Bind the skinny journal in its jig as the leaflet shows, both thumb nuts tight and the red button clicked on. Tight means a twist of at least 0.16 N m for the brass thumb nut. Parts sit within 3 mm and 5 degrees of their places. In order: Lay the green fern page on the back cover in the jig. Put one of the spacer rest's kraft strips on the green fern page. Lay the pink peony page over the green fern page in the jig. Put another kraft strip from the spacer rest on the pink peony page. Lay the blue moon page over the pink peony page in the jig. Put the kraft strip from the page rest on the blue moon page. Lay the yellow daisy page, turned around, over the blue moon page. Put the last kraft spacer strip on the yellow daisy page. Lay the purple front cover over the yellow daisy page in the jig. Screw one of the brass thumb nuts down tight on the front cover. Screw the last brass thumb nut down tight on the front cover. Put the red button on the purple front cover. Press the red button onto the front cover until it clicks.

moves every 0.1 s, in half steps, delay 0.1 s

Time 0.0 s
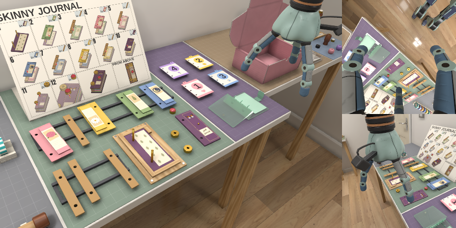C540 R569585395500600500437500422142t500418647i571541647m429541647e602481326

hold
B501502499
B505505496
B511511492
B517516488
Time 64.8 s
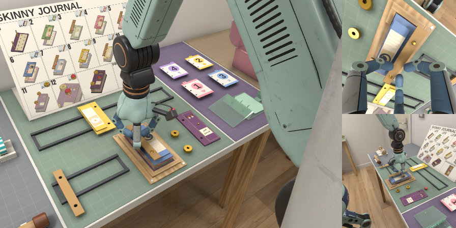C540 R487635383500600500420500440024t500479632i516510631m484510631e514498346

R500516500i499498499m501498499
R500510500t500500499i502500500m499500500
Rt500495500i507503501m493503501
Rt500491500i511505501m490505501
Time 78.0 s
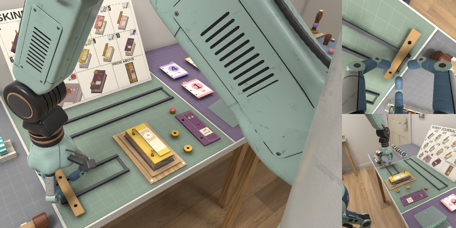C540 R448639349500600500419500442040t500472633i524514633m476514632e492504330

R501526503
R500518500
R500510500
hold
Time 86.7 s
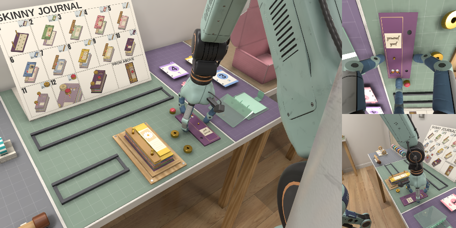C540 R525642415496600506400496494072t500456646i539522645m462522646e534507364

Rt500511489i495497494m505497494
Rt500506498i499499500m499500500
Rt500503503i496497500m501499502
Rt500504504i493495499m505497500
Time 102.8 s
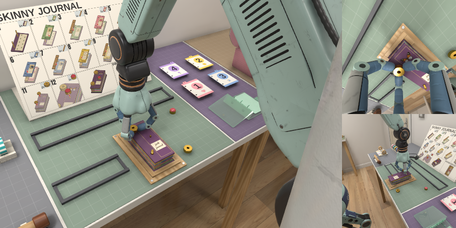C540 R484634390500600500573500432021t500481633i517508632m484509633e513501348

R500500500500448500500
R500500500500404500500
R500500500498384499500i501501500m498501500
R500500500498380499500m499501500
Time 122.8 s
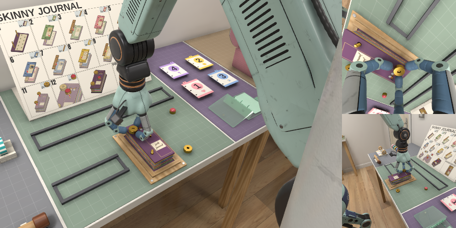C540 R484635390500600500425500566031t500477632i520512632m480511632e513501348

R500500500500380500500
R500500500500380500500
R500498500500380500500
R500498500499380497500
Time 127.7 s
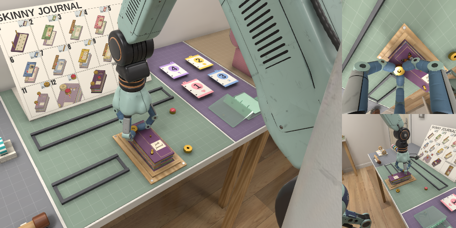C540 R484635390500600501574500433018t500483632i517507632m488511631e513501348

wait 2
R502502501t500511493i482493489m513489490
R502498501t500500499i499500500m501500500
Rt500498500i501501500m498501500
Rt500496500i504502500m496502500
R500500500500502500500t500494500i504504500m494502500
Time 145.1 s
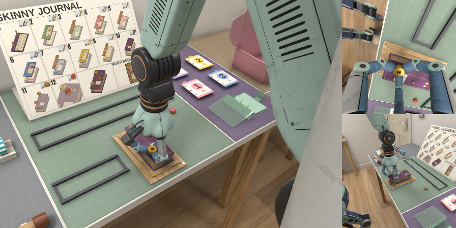C540 R497634372500600500466500594019t500482632i516508632m485508633e519493341

R500500500502620501500
R500500500502620501500
R500500500500618500500
R500500500500618500500
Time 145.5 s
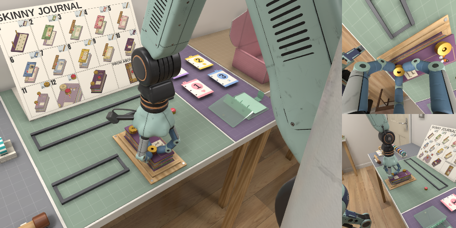C540 R497634372500600500552500585019t500482632i516508632m485508633e519493341

R499500502500620500500
R499500502502620501500
R499500502502620501500
R499500502500618500500
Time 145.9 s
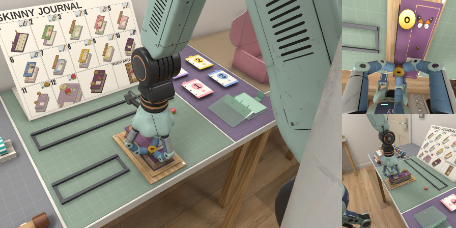C540 R497634372500600500599500513019t500482632i515508632m485508633e519493341

R499500502500620500500
R499500502500612500500t500502499i496499498m504497497
R500500500500572500500t500500499i499500499m501499499
R500500500500526500500t500499500i501500500m499500500
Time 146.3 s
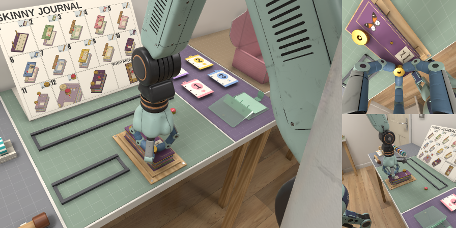C540 R497634372500600500576500435019t500483632i516508632m485508633e519493341

Rt500496500i503501500m497501500
R500500500501492498500t500495500i504502500m496502500
R500500500501450498500
R500500500498406499500m497502500
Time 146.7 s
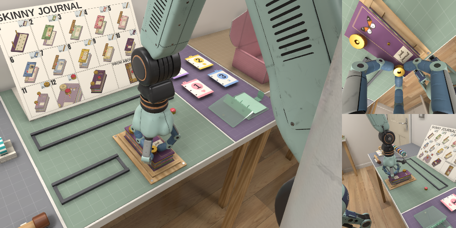C540 R497634372501600500577500437026t500478632i519510632m482510633e519493341

R500500500498384499500i501501500
R500500500500382500500
R500500500499380502500t500500501i500501501
R500500500498380499500
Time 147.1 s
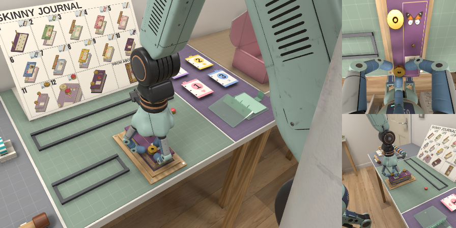C540 R497634372501600500599499517030t500477632i520511632m480511633e519493341

R502500501500380500500
R500500500500380500500
R500500500498380499500
R500500500498380499500
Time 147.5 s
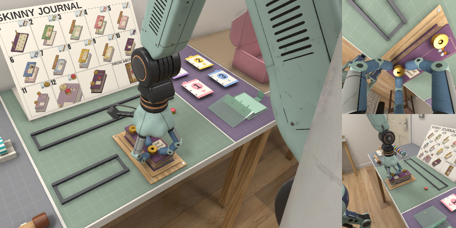C540 R497634372501600500548499588030t500477633i520512633m480511633e519493341

R500500500500380500500
R500500500500382500500
R500500500498380499500
R500500500498380499500
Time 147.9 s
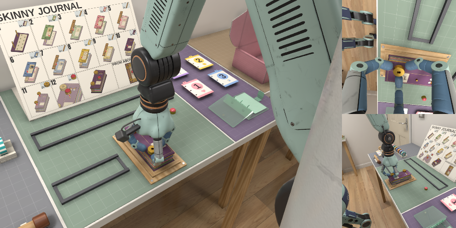C540 R497634372500600500462500592030t500477633i520512633m480511633e519493341

R500500500500380500500
R500500500500380500500
R500500500498380499500
R500502500498380499500
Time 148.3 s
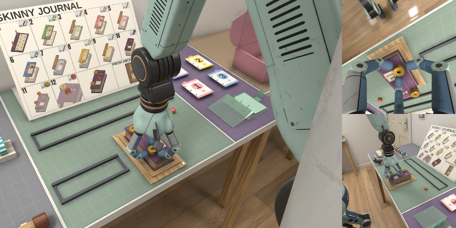C540 R497634372500600500404500527030t500477633i520512633m480511633e519493341

R500500500500382500500
R500500500500382500500
R500500500500380500500
R500500500498380499500
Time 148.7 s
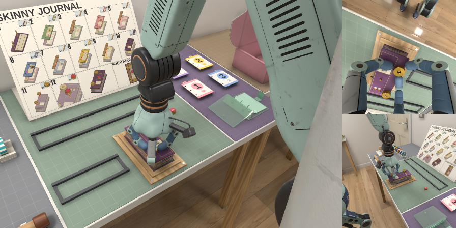C540 R497634372500600500419500442030t500477633i520512633m480511633e519493341

R500500500498380499500
R500500500500380500500t500505500i495497500m505498500
R500500500500380500500
R500500500500388500500t500505500m505497500
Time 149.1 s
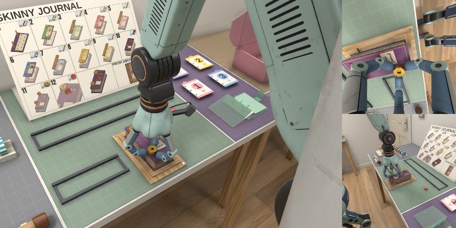C540 R497634372500600500495500400026t500479633i518510633m481511633e519493341

R500500500500430500500t500504500i495497500m505497500
R500500500500474500500t500499499i498499499m501499499
Rt500501498i496497497m504498497
Rt500502497i494496495m505498495
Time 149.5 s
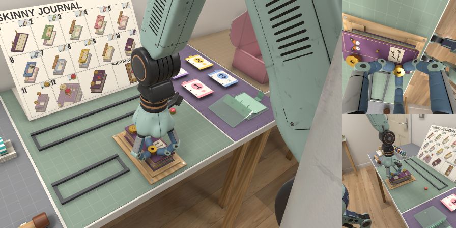C540 R497634372501600500537500407020t500481633i515509634m484509633e519493341

R500500500500508500500i496497496m504499497
R500498500500550500500t500501499i497498497m503499498
R500498500500596500500i497498498
R500500500502616501500
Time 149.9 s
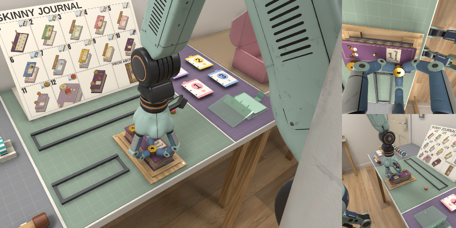C540 R497634372501600500513500401019t500482632i516508632m485509632e519493341

R500500500502620501500t500502499i496498498
R500500500500620500500i495498497m504498498
R499500502500620500500
R500498500500620500500
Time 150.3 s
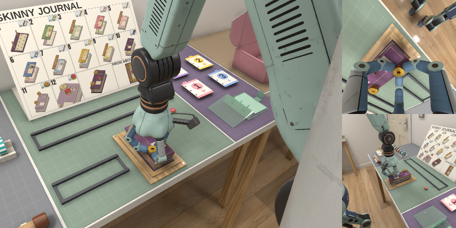C540 R497635372500600500430500428019t500482632i516508632m485509632e519493341

R500498500500620500500m503497498
R500500500500618500500
R500500500500620500500
R500498500502620501500
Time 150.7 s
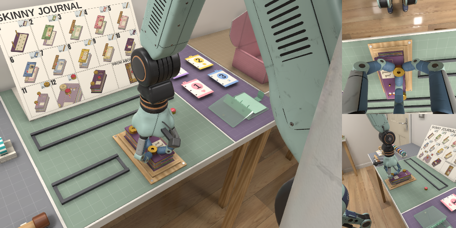C540 R497635372501600500400501510019t500482632i516508632m485508632e519493341

R500498500502620501500
R500500500500618500500
R500500500500618500500
R500498500500620500500
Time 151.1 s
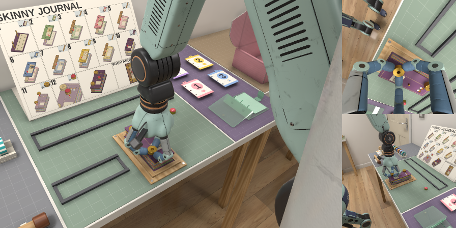C540 R497635372501600500445501584019t500482632i516508632m485508632e518493341

R500498500502620501500
R500500500502620501500
R500500500500620500500
R500500500500618500500
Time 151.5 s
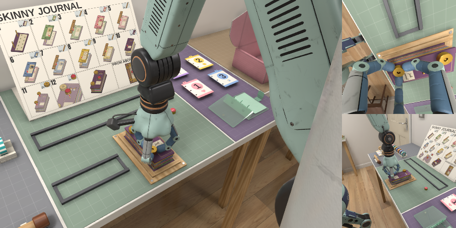C540 R497635372500600500532500595019t500482632i515508632m485508632e519493341

R500500500502618501500
R500498500502620501500
R500498500500620500500
R500500500500620500500
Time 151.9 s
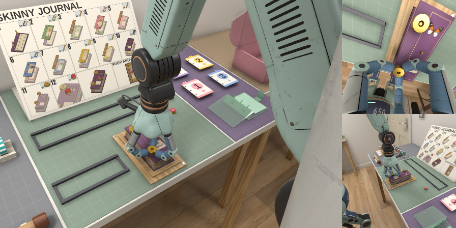C540 R497635372500600500594500535019t500482632i515508632m485508632e519493341

R500500500500620500500
R499500502500620500500
R499500502500612500500i496499498m503498498
R500500500501572498500t500501500i499500500m501499500
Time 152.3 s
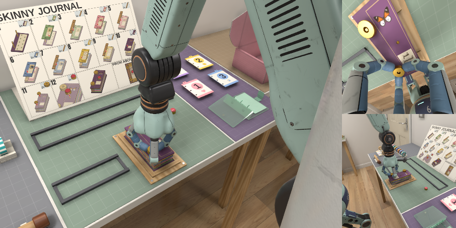C540 R497635372500600499586500449019t500482632i515508632m485508632e519493342

R500498500501528498500t500499500i501500500m499500500
Rt500496500i503501500m497501500
R500500500500492500500t500495500i504502500m496502500
R500500500500450500500
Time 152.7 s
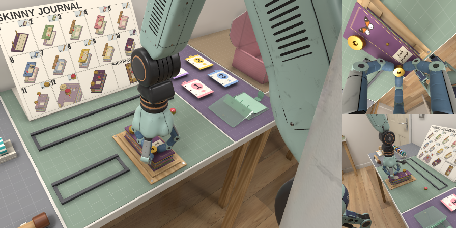C540 R497635372501600500573499432023t500479632i517509632m483509632e519493341

R500500500500404500500
R500500500500384500500i501501500m499501500
R500500500500380500500i501501500m499501500
R500500500498380499500t500500501
